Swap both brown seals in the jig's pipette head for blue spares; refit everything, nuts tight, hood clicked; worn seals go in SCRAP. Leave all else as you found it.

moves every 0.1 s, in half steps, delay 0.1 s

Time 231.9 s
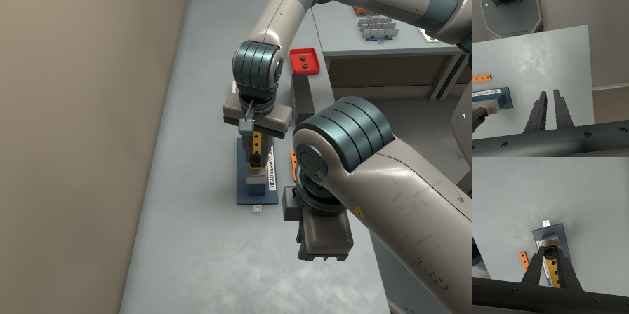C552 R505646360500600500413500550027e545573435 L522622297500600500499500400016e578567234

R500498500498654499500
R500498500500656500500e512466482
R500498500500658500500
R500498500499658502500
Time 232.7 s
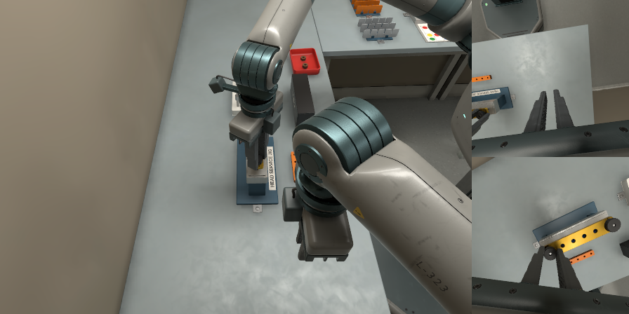C552 R505646360500600500565500576027e549561431 L522622297500600501499501400016e578567234

R499498502500658500500
R501498503500642500500
R501498503500598500500
hold
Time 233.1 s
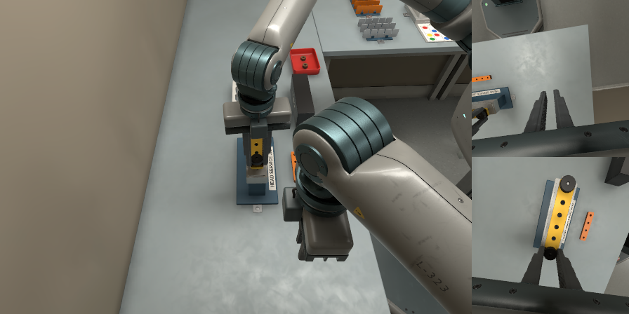C552 R505646360500600500600500498027e553554427 L522622297500600501499501400016e578567234

hold
hold
hold
R501498503500450500510
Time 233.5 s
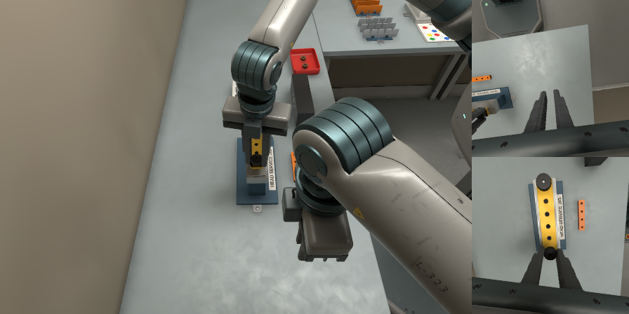C552 R505646360500600500597500476027e554553425 L522622297500600501499501400016e578567234

R501498503500400500500
R502498501500362500500
R501498503500348500500
R504498502499344502500
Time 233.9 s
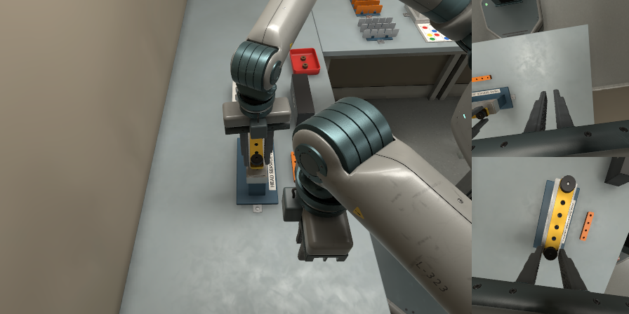C552 R504646360500600500598500518037e552556428 L522622297500600501499501400016e578567234

R504498502499342502500
R502498501499342502500e482540515
R502500501501342503500
R501498503501344503500
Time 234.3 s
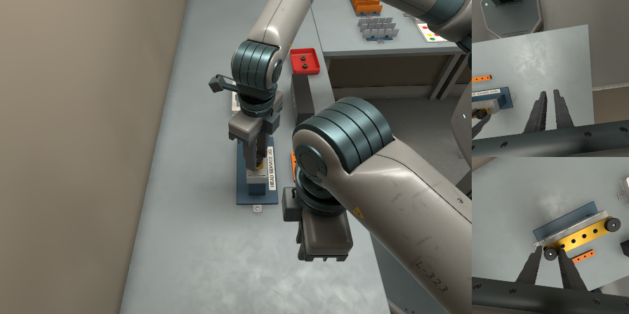C552 R505646360500600500548500588037e549563432 L522622297500600501499501400016e578567234

R504500502500344500500
R503498504500346500500
R502500501500346500500
R502498501500348500500
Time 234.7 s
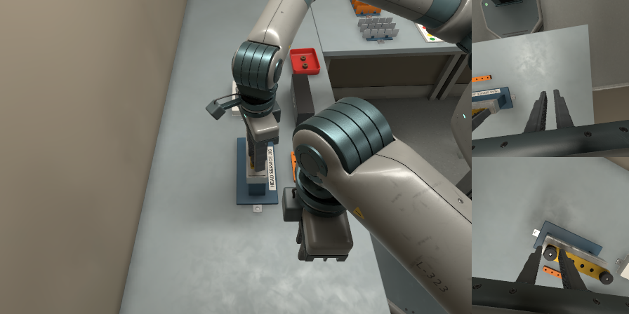C552 R504646360499600500452500588037e546571435 L522622297500600501499501400016e578567234

R502498501500350500500e491532504
R504498502500350500500
R501498503499350502500
R503498504500350500500
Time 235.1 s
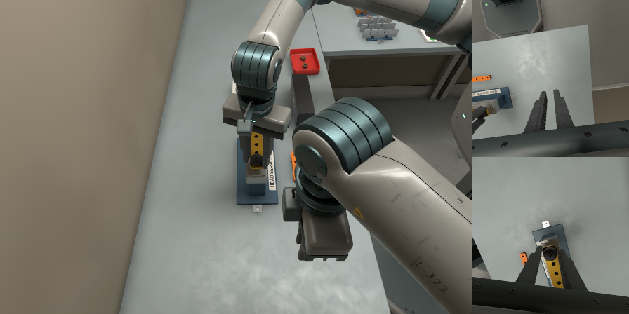C552 R505646360500600500405500531037e545574435 L522622297500600501499501400016e578567234

R503498504500350500500
R502498501500350500500
R502498501500350500500e493524496
R502498501500350500500
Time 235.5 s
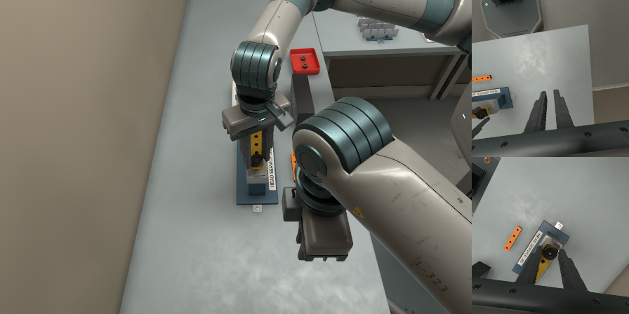C552 R505646360500600500414500449037e543579436 L522622297500600501499501400016e578567234

R504498502499350502500
R504500502499350502500
R503498504500350500500
R501498503502350501500
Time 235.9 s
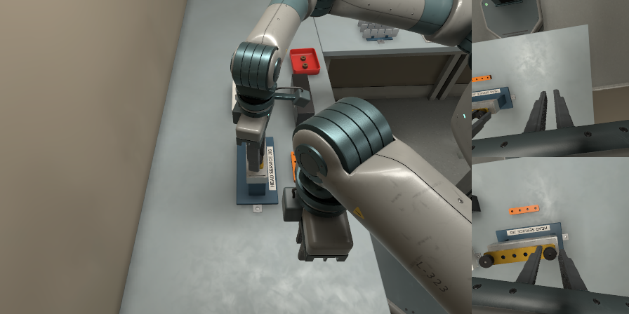C552 R505646360500600499482499402037e542583437 L522622297500600501499501400016e578567234

R502498501500350500500e497516494
R502498501500364500500
R502498501500406500500
hold
